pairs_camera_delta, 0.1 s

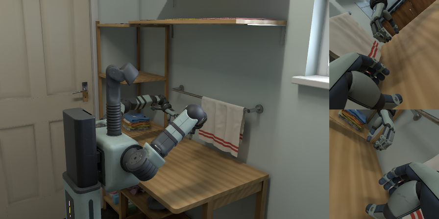R 143 145 1800, -16 86 49, 2 -50 87, 40, tips 12 13 104, 18 65 105, 3 66 105, -11 66 102. L 57 102 1969, 11 99 -5, -73 11 67, 39, tips 12 -14 104, 18 -65 105, 3 -65 105, -10 -65 102. Base. Camera 726, 1 -97 -25

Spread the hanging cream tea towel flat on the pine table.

R: position x=+16 y=+3 z=-20 rotation rx=+1.5 ry=+3.3 rz=+5.3 grip=+1 thumb thumb_x=+0 thumb_y=-1 thumb_z=+0 index index_x=+0 index_y=+1 index_z=+0 middle middle_x=+0 middle_y=+0 middle_z=+0 ring ring_x=+0 ring_y=+0 ring_z=+0 | L: position x=+4 y=-1 z=+1 rotation rx=-4.1 ry=-5.7 rz=-0.2 grip=+2 thumb thumb_x=+0 thumb_y=+2 thumb_z=+0 index index_x=+0 index_y=-1 index_z=+0 middle middle_x=+0 middle_y=+0 middle_z=+0 ring ring_x=+0 ring_y=-1 ring_z=+0 | base forward=+0 left=+0 turn_left=+0.0
